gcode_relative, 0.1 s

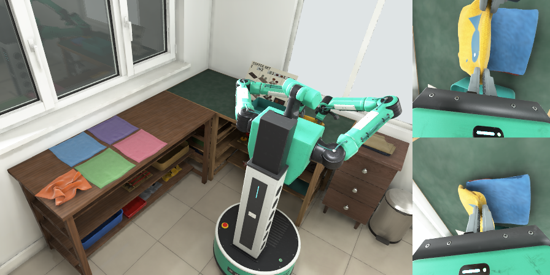R 609 -42 895, 42 12 -90, -91 6 -41, 6. L 607 78 894, 40 -19 -90, -91 5 -41, 7. Base. Camera -1239 -369 1963, 67 45 -60, 59 -80 5

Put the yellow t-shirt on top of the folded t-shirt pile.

T1 G91 G1 X-7.1 Y-0.6 Z-4.7 A0.1 B-0.8 C0.1 S4.4
T2 G91 G1 X-6.9 Y-0.3 Z-4.9 A0.2 B-0.5 C0.0 S7.9
